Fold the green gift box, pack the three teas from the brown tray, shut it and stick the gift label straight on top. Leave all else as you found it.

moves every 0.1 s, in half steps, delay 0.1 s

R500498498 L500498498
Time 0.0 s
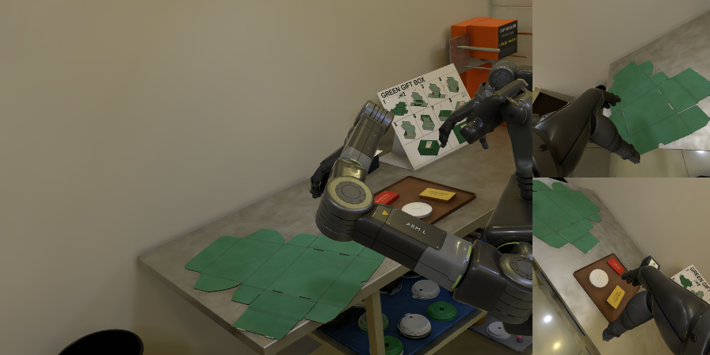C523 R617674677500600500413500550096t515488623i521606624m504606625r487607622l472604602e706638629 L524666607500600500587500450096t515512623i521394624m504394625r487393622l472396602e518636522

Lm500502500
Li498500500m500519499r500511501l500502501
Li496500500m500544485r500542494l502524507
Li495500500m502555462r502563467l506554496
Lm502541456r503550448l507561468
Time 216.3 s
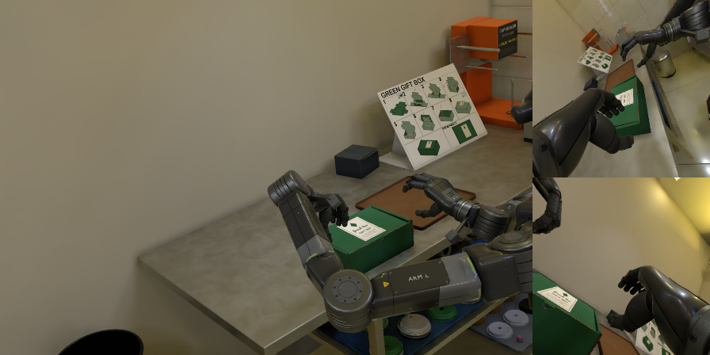C523 R571690632447544573469410531055t515511624i521581625m504582625r488582622l473584610e656714646 L517687600513598516441521422050t515486625i521420626m504421626r488420621l472418609e516678509

L504498501
hold
hold
hold
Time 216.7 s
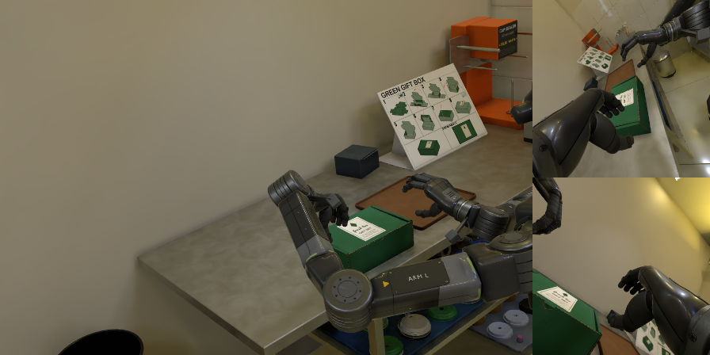C523 R571690632447544573469410531055t515511624i521581625m504582625r488582622l473584610e656714646 L517688600513598516441521422050t515486625i521420626m504421626r488420621l472418609e516678510

hold
hold
hold
hold
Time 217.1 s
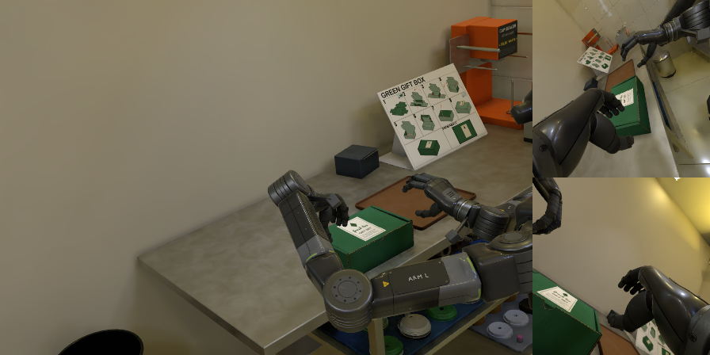C523 R571690632447544573469410531055t515511624i521581625m504582625r488582622l473584610e656714646 L517688600513598516441521422050t515486625i521420626m504421626r488420621l472418609e516678510

hold
hold
hold
hold
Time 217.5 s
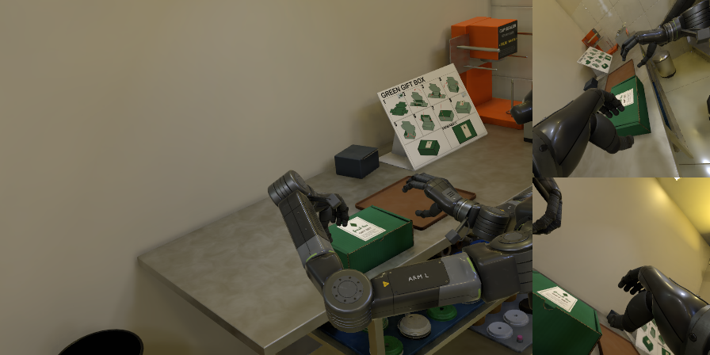C523 R571690632447544573469410531055t515511624i521581625m504582625r488582622l473584610e656714646 L517688600513598516441521422050t515486625i521420626m504421626r488420621l472418609e516678510

done
